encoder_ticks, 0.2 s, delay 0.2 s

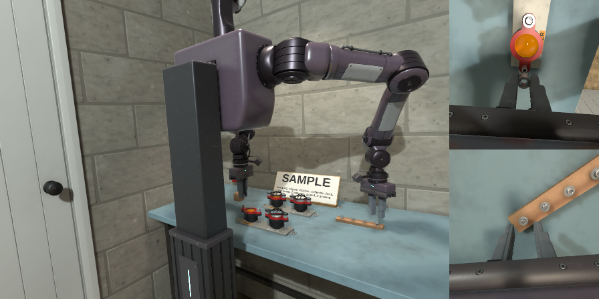R joints 79 52 -123 82 -47 -2 -28, 452 -349 56, 0 0 -100, 50 87 0, 27. L joints 65 36 -110 125 -72 -36 86, 239 109 119, 0 0 -100, -100 0 0, 16. Torso joints 884. Base. Camera -600 -560 439, 74 67 -11, 66 -75 -7
2942,2636,649,2980,1509,2031,1725,27,2789,2460,798,3470,1233,1633,3032,16,884,0,0,2048

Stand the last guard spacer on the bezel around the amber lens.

2908,2615,649,2945,1537,2034,1719,24,2750,2459,777,3414,1299,1604,2961,13,884,0,0,2048
